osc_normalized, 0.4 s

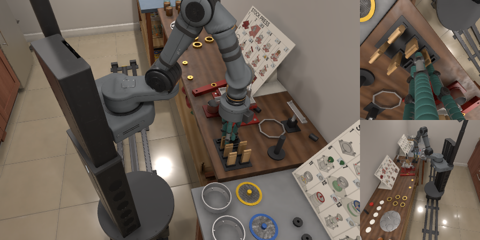R 322 -309 873, 0 0 -100, -90 44 0, 26. Base. Camera -219 -708 1648, 42 55 -72, 79 -62 -1

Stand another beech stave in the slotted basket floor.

[0.000, 0.000, 0.004, 0.003, 0.002, 0.000, 1.00, 0.000, 0.000, 0.000]
